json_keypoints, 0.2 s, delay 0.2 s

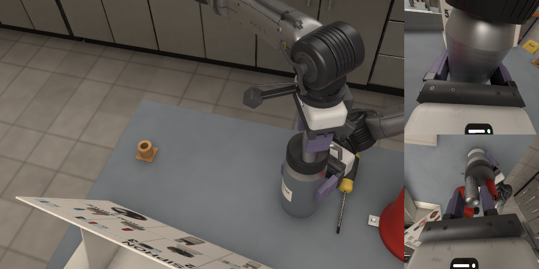R 627 -55 269, -1 0 -100, -89 -46 0, 36. L 605 -58 91, 88 -47 -1, -47 -88 0, 78. Camera 1090 -32 843, -56 -27 -78, -33 94 -9
{"right": {"points": [627.9, -55.1, 388.9, 652.1, -41.8, 268.8, 602.3, -67.3, 268.9]}, "left": {"points": [499.0, -2.3, 92.7, 582.0, -102.0, 91.1, 628.1, -15.0, 91.1]}}

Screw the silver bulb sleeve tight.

{"right": {"points": [627.4, -54.8, 388.2, 637.7, -44.0, 268.2, 616.7, -65.3, 268.3]}, "left": {"points": [499.1, -2.1, 93.0, 585.0, -96.4, 91.1, 625.3, -20.4, 91.1]}}
